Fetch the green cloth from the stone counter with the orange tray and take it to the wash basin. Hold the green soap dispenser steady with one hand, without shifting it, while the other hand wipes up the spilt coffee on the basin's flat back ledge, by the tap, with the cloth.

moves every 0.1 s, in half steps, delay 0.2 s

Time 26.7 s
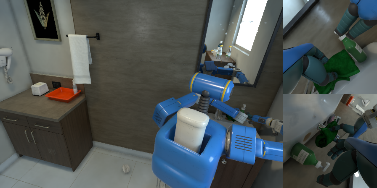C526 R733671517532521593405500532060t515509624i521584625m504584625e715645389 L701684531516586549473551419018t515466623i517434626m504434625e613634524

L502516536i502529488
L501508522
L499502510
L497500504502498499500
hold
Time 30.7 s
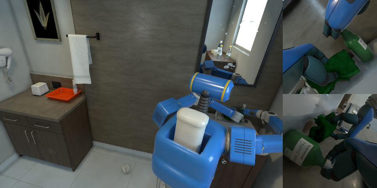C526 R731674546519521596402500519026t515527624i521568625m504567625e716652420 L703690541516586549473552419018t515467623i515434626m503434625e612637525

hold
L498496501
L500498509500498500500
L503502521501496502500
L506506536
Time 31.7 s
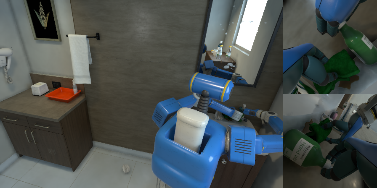C526 R731674546519521596402500519025t515527624i521567625m504566624e716652420 L705693550513586550475551418018t514467623i515434626m503434625e614642524

L497522499
L496514500
L496506500
hold
hold
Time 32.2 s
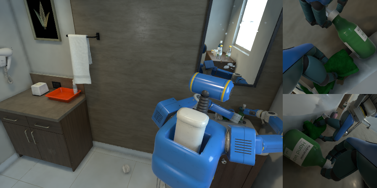C526 R731674545519521596402500519025t515527624i521567625m504566624e716652420 L706699550513586550475552418018t514467623i515434626m503434625e614645523

L489500497501496502500
L480500497502494503500
L478502501502492503500
L482502508501492502500
L498500513500498500500
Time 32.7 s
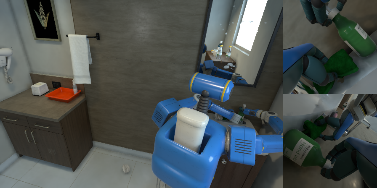C526 R731674545519521596402500519025t515527624i521567625m504566624e716652421 L704699550511585551476552418018t514467623i515434626m503434625e614645523

L515500515498506497500
L522502499499510494500
L518500479499508494500
L504500461
L490500457500500500500e504492491
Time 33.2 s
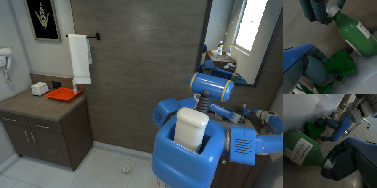C526 R731674546519521596402500519025t515527624i521567625m504566624e716652421 L706699551513585550475552418018t514467623i515434626m503434625e614646523

L476500470502496503500
L468498488501490506500
L472500511501488506500
L483498530
L497500540
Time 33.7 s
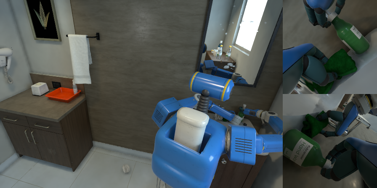C526 R731674545519521596402500519025t515527624i521567625m504566624e716652421 L703699545510585551476552418018t514467623i515434625m503434625e614644523

L512498537499502498500
L521500518500508496500
L525498495501510493500
L516498475501508493500
L504498461
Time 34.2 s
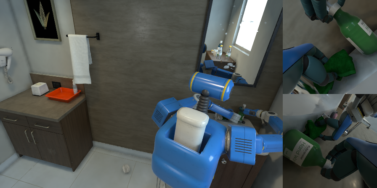C526 R731674546519521596402500519025t515527624i521567625m504566624e716652421 L705699552511586550476552418018t514467623i515434626m503434625e614646523

L489498460500500500500
L478494464501496502500
L477480476e501486502
L482466485501496502500e503472501
L492448493e500470500
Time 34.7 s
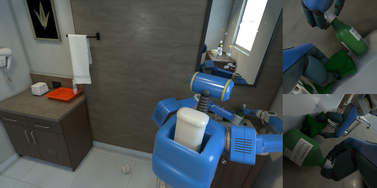C526 R731674546519521596402500519025t515527624i521567625m504566624e716652421 L704699544513585550475552418018t514467623i515434626m503434625e614644523

L496440497e497470502
L498448501499500498500e496478505
L499460503e498482501
L498476501
hold
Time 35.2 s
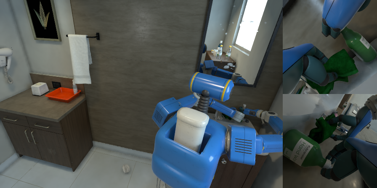C526 R731674546519521596402500519025t515527624i521567625m504566624e716652421 L703688543512586550475551418018t514467623i515434626m503434625e613637524

hold
hold
hold
hold
L496498500
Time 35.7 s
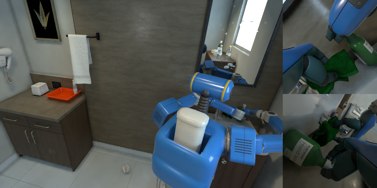C526 R731674546519521596402500519025t515527624i521567625m504566624e716652420 L703686543512586550475551418018t514467623i515434626m503434625e613637524

hold
hold
hold
L499504510496500500500
L504512519489502501500
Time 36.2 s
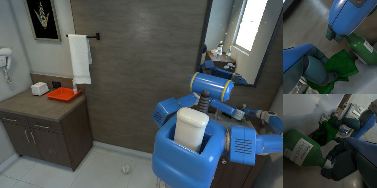C526 R731674546519521596402500519025t515527624i521567625m504566624e716652420 L703686543512586550475551418018t514467623i515434626m503434625e613637524

L506524527485504502500
L507530528482506501500t505465483
L503534521485504502500
L500530512
L498524501t505464483
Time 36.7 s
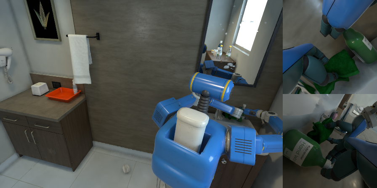C526 R731674546519521596402500519025t515527624i521567625m504566624e716652420 L705692548512591539472541413018t515468624i516435625m503435625e611641527

L497516499
hold
L497500499499500498500
hold
hold
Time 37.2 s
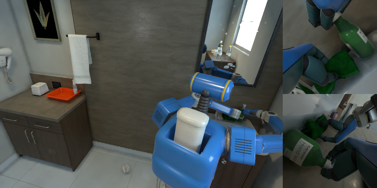C526 R731674546519521596402500519025t515527624i521567625m504566624e716652420 L705697549512592538472540413018t515468624i515435625m503435625e611643526

hold
Lt504468486i504524491m501510496
Lt502489496i504508497m501498499
Lt500515501i504487501m501484501
Lt500524501i504479500m501482501
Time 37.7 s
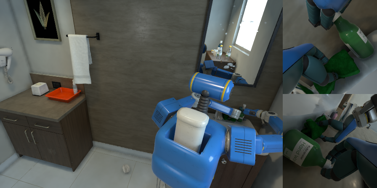C526 R731674546519521596402500519025t515527624i521567625m504566624e716652420 L705697549512592537472539413018t515468624i516435625m503435625e611643527

Lt499525500i504480499m500481500
Lt499520498i503485498m500488499
Lt500507499i501496499m500496499
Lt500499500i499501500m500501500
Li499503501
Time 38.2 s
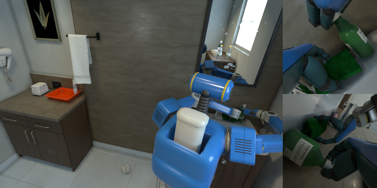C526 R731674546519521596402500519025t515527624i521567625m504566624e716652420 L705697549512592537472539412071t515496624i522410625m504411625e611643526

Lm500502500
Lt500498500i500501500
Lt500497500i500503500
Lt500492500i500506500m500502500
Rt500507499i500495499 Lt500491500i500506500m500503500
